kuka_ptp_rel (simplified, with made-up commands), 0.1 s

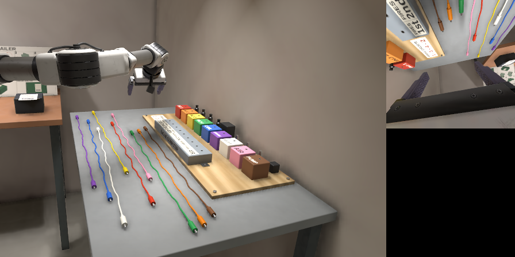R joints 18 95 -89 89 -53 60 130, 687 390 167, -26 63 -73, -93 -38 0, 110. Torso joints 628. Base. Camera 839 -816 443, 4 94 -33, 100 -2 6

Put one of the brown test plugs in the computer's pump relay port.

PTP_REL {A1 -0.19, A2 0.43, A3 -0.03, A4 -0.33, A5 -0.11, A6 0.51, A7 0.43}
SET_torso({t1 -2.9})
